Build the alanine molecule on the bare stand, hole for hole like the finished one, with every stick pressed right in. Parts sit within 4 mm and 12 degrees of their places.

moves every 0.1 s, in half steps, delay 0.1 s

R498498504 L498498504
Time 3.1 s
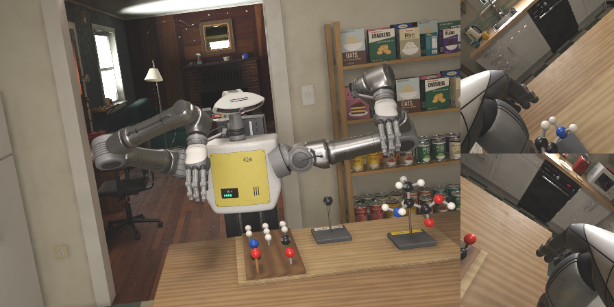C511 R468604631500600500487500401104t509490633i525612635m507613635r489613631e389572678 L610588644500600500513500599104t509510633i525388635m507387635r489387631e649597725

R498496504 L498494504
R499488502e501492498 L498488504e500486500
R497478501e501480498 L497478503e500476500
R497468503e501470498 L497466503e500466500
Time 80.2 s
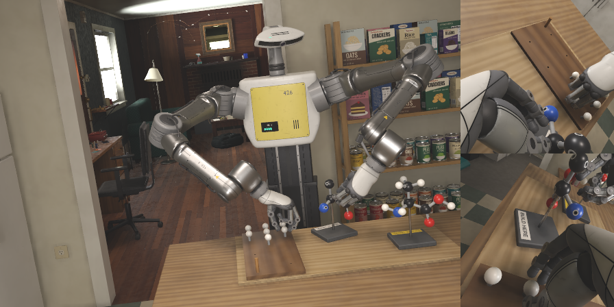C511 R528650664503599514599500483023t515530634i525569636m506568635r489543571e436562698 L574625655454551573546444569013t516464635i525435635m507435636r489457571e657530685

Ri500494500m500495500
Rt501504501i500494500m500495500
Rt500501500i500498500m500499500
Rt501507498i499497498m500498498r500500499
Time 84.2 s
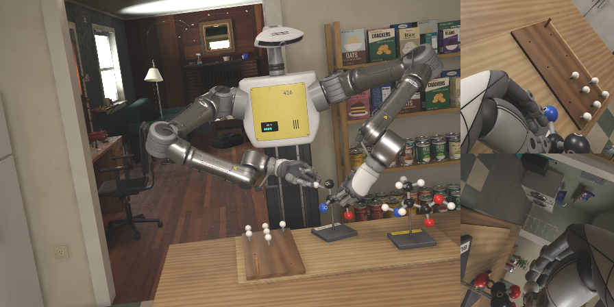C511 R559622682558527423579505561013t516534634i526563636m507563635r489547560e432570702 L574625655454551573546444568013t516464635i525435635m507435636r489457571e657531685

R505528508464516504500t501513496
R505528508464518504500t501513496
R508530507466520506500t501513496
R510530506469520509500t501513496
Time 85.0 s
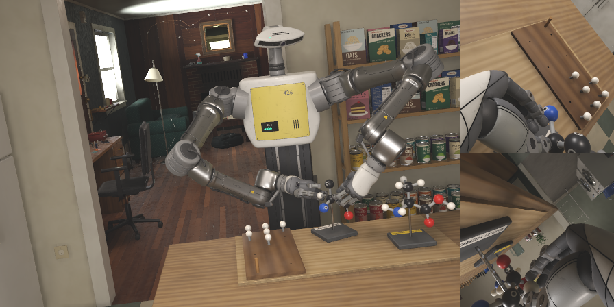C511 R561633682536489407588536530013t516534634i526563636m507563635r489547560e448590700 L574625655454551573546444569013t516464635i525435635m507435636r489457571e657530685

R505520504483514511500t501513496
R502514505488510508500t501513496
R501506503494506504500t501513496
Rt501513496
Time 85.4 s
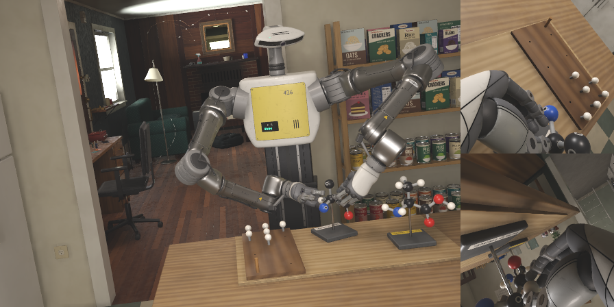C511 R562637683527479406587547514013t516534634i526563636m507563635r489547560e455599703 L574625655454551573546444569013t516464635i525435635m507435636r489457571e657530685

Rt501513496
Rt501513496
Rt501514496i499492497
R501498498t501514496m499494497 L496502509
R502496494502502501500t501515496i498491497 L494504515e503512499
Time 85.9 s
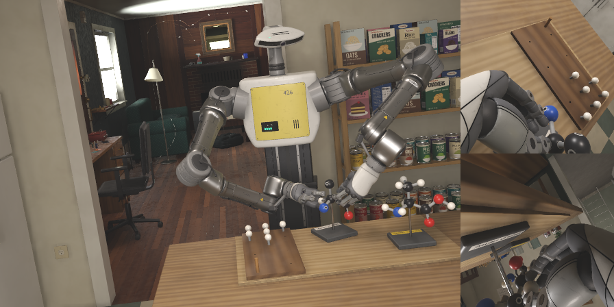C511 R562638683526478406587547513013t516534634i526562636m507563635r489547560e455600703 L574625655454551573546444569013t516464635i525435635m507435636r489457571e657530685

R504494491t501515496i498492497 L491508518e503514499
R505492491503502499500t501515496 L490508520e503514499
R505494491t501514496 L493508519e503514499
R503494493t501514496i498491497 L494504515e507514503
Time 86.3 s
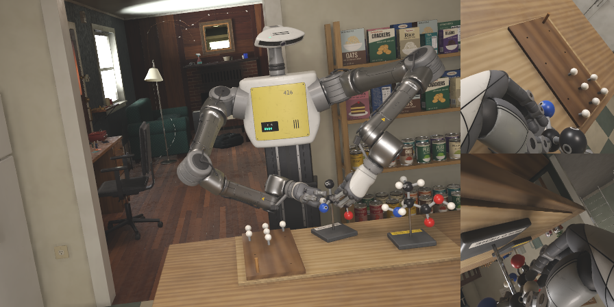C511 R564637680524480405587547513012t516534634i526563636m506562635r489547560e456599702 L573627659454551573546444568013t516464635i525435635m507435636r489457571e658532686

R502496494t501514495 L495502509e506514502
R502496494t501514495 L497500507e506512502
R501496496t501514496 Le501510498
R500496496t501514496m500495498 L497498507
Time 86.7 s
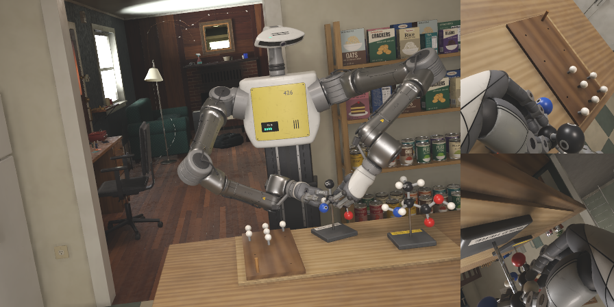C511 R564636679525480405588547513012t516534634i526563636m506562635r489547560e457599701 L572628660454551573546444569013t516464635i525435635m507435636r489457571e660534686

R499496497t501514496 L495500507501500498500
R499496497t501514495 L495500509
R500496496t501514495 L494500510
R500494494t501514495 L496500511m499501499
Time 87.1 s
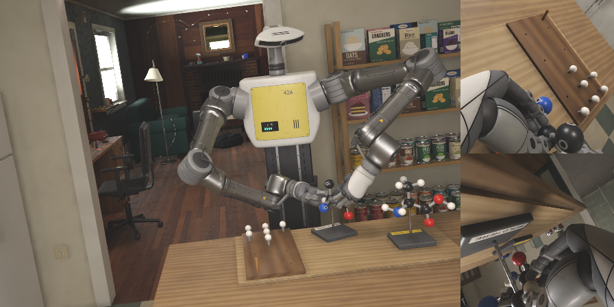C511 R565636678525480405587547513012t516534634i526563636m506562635r489547560e457598701 L572628660454551573546443569014t516464635i525435635m507434636r489457571e660534686

R502494494t500514496
Rt500514496
Rt500514496 Lm500503500
Rt500514496
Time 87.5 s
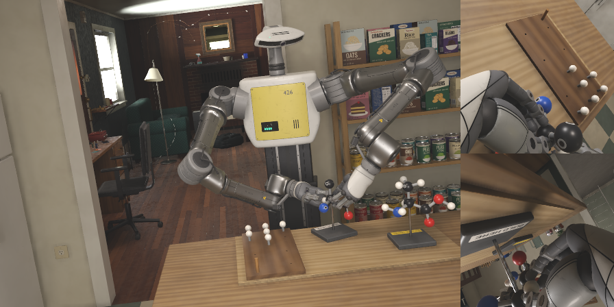C511 R565636677525480405587547513012t516534633i526563636m506562635r489547560e457598701 L572628661454551573546443569014t516464635i525435635m506433635r489457571e660534686

R499496497t501517495i498490496m500494498 Lm500504500
R498496495500500500500t502527490i497485493m500489495 L496500509
R498494495501498503500t502530488i497483493m500488495 L496500511m500504499
R498492493t502530488 L495500513t500500499
R500492489t502530488 L494502515m501505499
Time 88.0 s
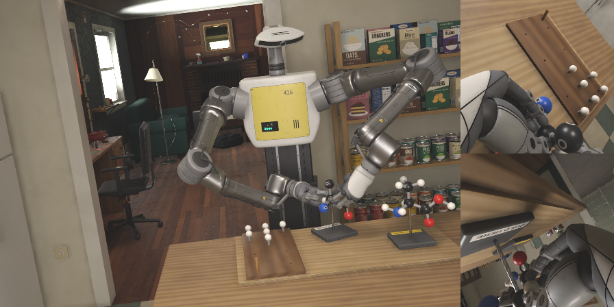C511 R565636677525481405587547514011t516535633i526562635m507562635r489547560e457597701 L572628661454551572546444569014t516464635i525435635m506433636r489457571e660534686

R501492487t502530488m499487494 L494502517
R501492485t502530488 L493504519
R502492484t502529488 Lt500499500m500506499
R503492486t502529488i495483493 L492504521
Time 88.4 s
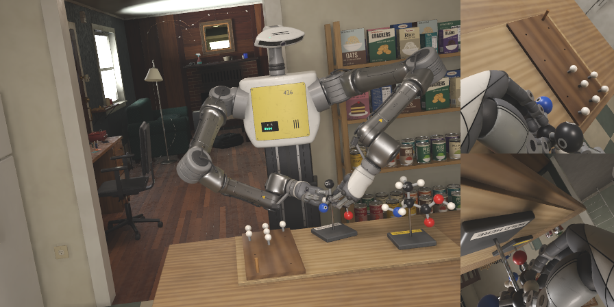C511 R565635676526481405587548514011t516535633i527562635m507562635r489547560e456596700 L572629661454552572545444569015t516465634i526435635m507433635r489457571e660533687

Rt502529488e504486491 L493502519
Rt502529488 Lm499508498
R499494491t503530488i496484493m499486493 L495502513m499509497
R498496495t503530488 L497498507t500499501m499510497
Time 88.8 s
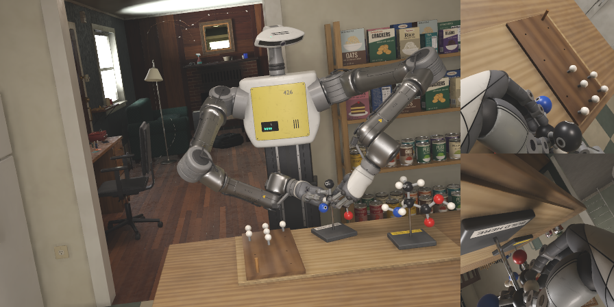C511 R565635676526481405587548514011t516535633i527562635m506562635r489547560e457595700 L571629661454552572545444569015t516465634i526434635m507432637r489457571e660533687

R496498499t503529488 L500496500i500501500
R497498503t503529488 L502494494m500511496
R497498503t503529488 L501494496t500498500
Rt503529488 Lm500508496
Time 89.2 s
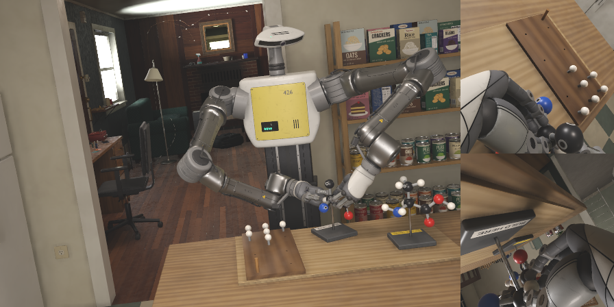C511 R565635676526481405587548514010t516536633i527562635m505562635r489547560e457596700 L572628660454551573546443569014t516465635i526435635m507435636r489457571e660534686

Rt503529488 Lt500500499
Rt503529488 Lm499503498
Rt502524491i496487495m500488494 L497496501t500501500m500495502
Rt501509497i498495498m500496498 L503492493m500493502
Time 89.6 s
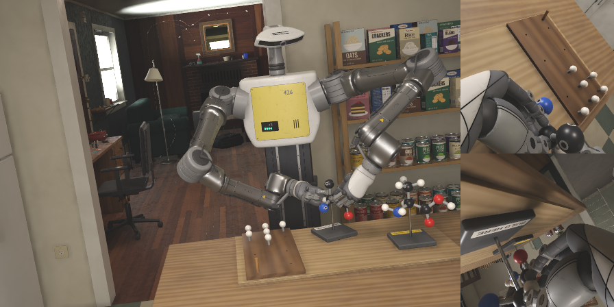C511 R565635676526481405587548514010t516536633i527562635m505562635r489547560e457596700 L572628660454551573546443568008t516463634i526435635m507442632r489457571e660534686

Rt500499500i501500500m500501500 L508488484504498501500m500494502
Ri501500500 L512482479510496502500m500497501
Ri500501500m500501500 L513474477518492503500
Rt500500499m500501500 L513470482527488502500e509528504
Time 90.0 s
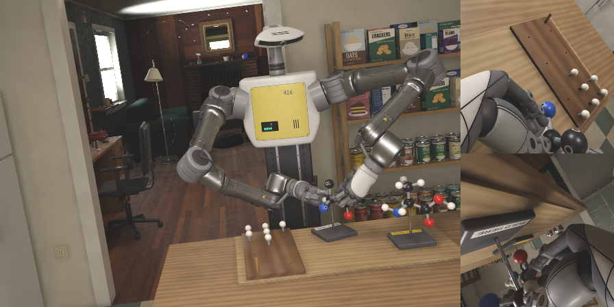C511 R565635676526481405587548514014t516534633i528564636m505563635r489547560e457596700 L574626657453548574545441567013t516464635i526435635m506436635r489457571e661535687

Rt500498500i500502500m500503500 L513470488531486503500e510536502
R495500513t499494500i500508499m500508500r500499503 L514470492533486504500e513540505
R493502525t498490501i500513499m501513500r500498506 L511468494535486505500e511542504
R488504536503496497500i499511500r500497507 L510470495535486503500e511546504
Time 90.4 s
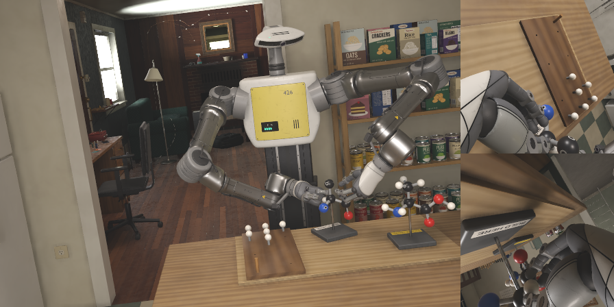C511 R565635677526481405587548514019t516532633i527567636m505567635r489546561e456596700 L576619654445531578541429557013t516464635i526435635m507435635r489457571e663540688

R485502539507494494500t499496500r500498507 L510470495535486503500e510544506
R480496535515490489500t500499500i499501500m501501500r500499505 L510470495535484505500e510540506
R481490527522484483500 L512472496535484505500
R481484521527480480500r500500502e453458499 L513470494535486505500e509542510
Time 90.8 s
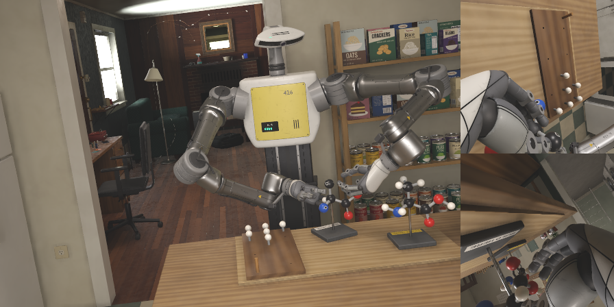C511 R562636684529485405588543520037t514524634i526578635m506577635r489543569e452597702 L579612652436509576537417541013t516464635i526435635m507435635r489457571e667548691

R481482516529480481500e453450499 L510468495535486505500e510550512
R482482514531480486500e453448499 L511472498537486504500e510546514
R482482514532480489500e455448500 L511470498535486503500e506538513
R482480514533480491500e457444501 L510470497535486505500e510538514
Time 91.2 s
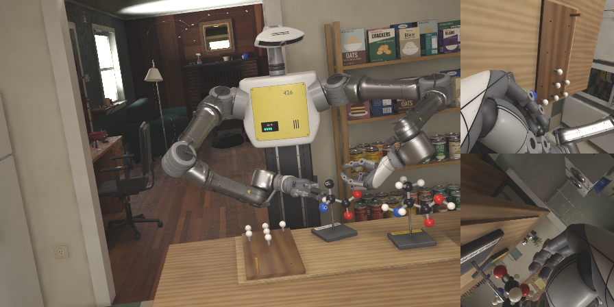C511 R559634688541500409588525540037t514524634i526577635m507577635r489543571e442589702 L581605650428489569536410523013t516464635i526435635m507435635r489457571e670556694

R482480513533480493500e461444502 L510470497535484505500e510538514
R483480511534482496500e465444502 L510470497535484505500e511538517
R483482511536484501500 L511470500535486505500e509536516
R484480509537486504500 L509472499533486504500e510532519
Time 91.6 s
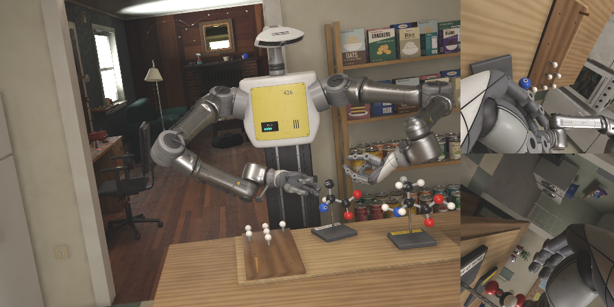C511 R556631691553519418583509556037t514524634i526577635m507577635r489543571e434578703 L583598648422471555537407504013t516464635i526435635m507435635r489457571e673563698

R486480510538488508500 L508474501530488505500e506528513
R486482508536490512500 L506480502522492504500e505520510
R486484508535492514500 L504486501516494502500e500516504
R485488505535496515500
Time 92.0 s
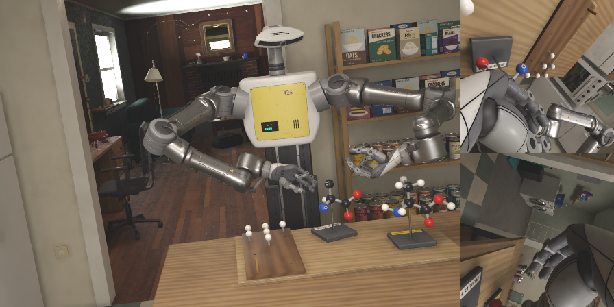C511 R553628693558543431577497564037t514524634i526577635m507577635r489543571e429567703 L586593647418458540540409487013t516464635i526435635m507435635r489457571e675567702

R487488506534498517500e469548537
R486492503533500521500e482552530 L497498503
R484498496532504523500e498518506
R486506492532506523500e515484484
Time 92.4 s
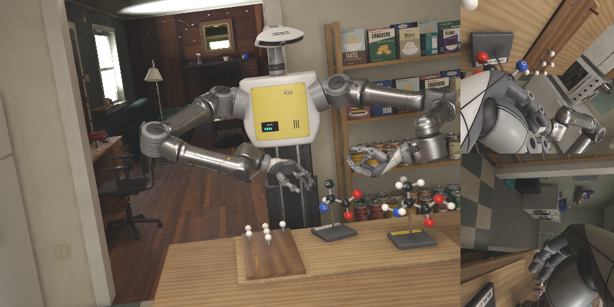C511 R549628693552565445577492563037t514524634i526577635m507577635r489543571e424571709 L586592647418457538540410484013t516464635i526435635m507435635r489457571e676568703

R484516485531510525500e519474477
R477518481529512526500e519472479
R470518478526512527500
R464516476524514526500
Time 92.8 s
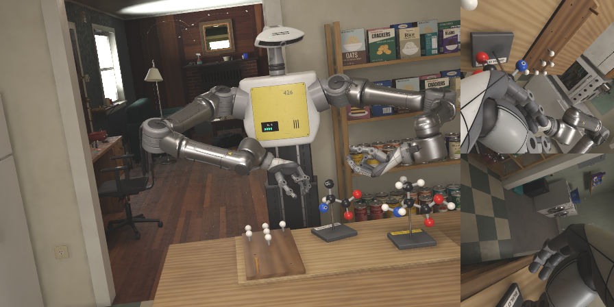C511 R545631691536584459582492556037t514524634i526577635m507577635r489543571e427566705 L586592647418457538540410484013t516464635i526435635m507435635r489457571e676568703

R462514475522518526500
R461514474522520528500
R459518474520520527500
R460524476519518524500
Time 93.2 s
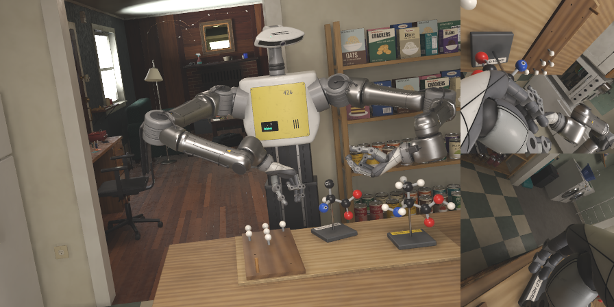C511 R537635685514595472589500545037t514524634i526577635m507577635r489543571e430558701 L586592647418457538540410484013t516464635i526435635m507435635r489457571e676568703

R464528478516516521500
R474532484509512516500
R485530490505508508500
R493520497
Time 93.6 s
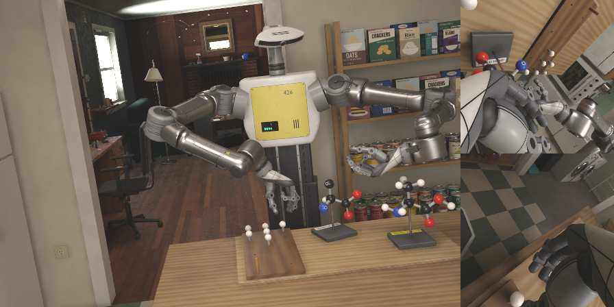C511 R529641680497598482593509535037t514524634i526577635m507577635r489543571e433556699 L586592647418457538540410484013t516464635i526435635m507435635r489457571e676568703

R497506501499500502500
hold
hold
R500512500t500501500 L502498507504498500500
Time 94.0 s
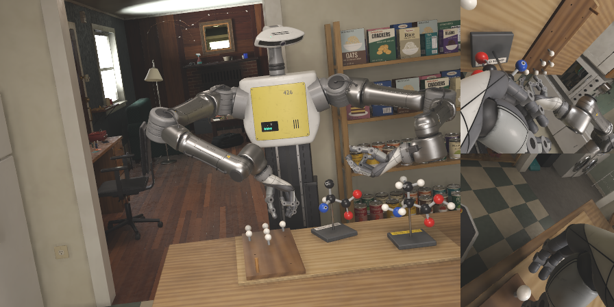C511 R528644680495598483593511534037t514524634i526577635m507577635r489543571e434557698 L586592647418457538540410484013t516464635i526435635m507435635r489457571e676568703

R500526496t501504500i499496500m500496500 L505496510511494500500e506510511
R500530496 L511496517520492499500e513518522
R499524497t501504500i500496500m500496500 L515496523524490499500e518518531
R499514502t500503500i500496500m500496500 L516496530530488499500e522514536
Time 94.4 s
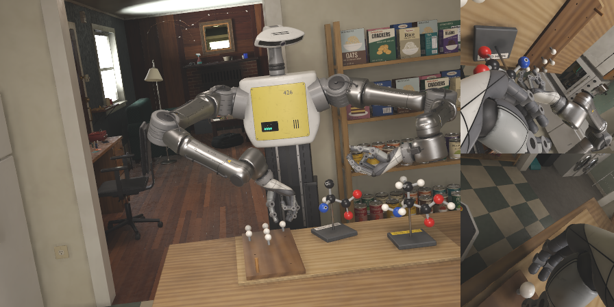C511 R528649679495598483593511534031t515527634i525574635m507574635r489543571e435560698 L587592648417454531541411479013t516464635i526435635m507435635r489457571e678569706

Rt500503500i500496500m500496500 L515496534533488498500e525512542
Rt500503500i500496500m500496500 L514496535535488498500e524512543
Rt500503500i500496500m500496500 L511494538534488500500e524520550
R497498501t500503500i500496500m500496500 L506496541534486500500e523532558
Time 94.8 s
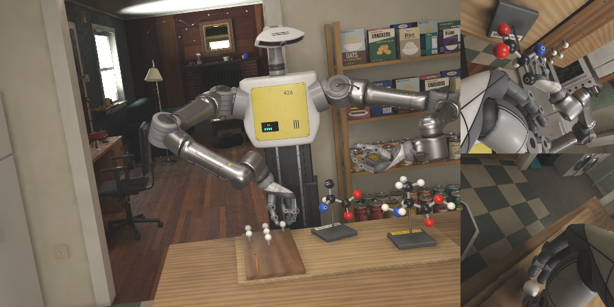C511 R528651679495598483593511534023t515530634i525570635m507569635r489543571e435562698 L590591654414451512542418462013t516464635i526435635m507435635r489457571e684571715

Rt500503500i500496500m500496500 L501496543533486502500e520538561
Rt501503500i500496500m500496500 L495500547533486502500e517538562
Rt500501500i500496500m500496500 L488506547533486502500e514536559
Rt500499500i500501500m500495500 L482518542533484504500e509534550
